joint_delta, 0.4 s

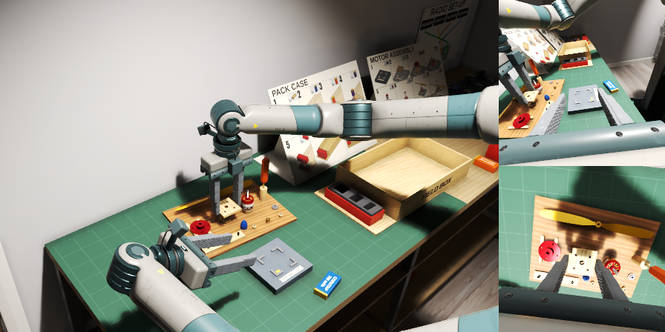R joints 61 27 -57 72 -120 99 69, 718 -235 60, -1 0 -100, -56 -83 0, 57. L joints 49 10 -32 59 -80 104 -85, 610 -9 137, -49 -79 -37, -85 53 0, 70. Torso joints 748. Base. Camera 392 681 835, 23 -80 -56, -95 -31 5

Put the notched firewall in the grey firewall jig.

R493519474583521507384495 B500500500
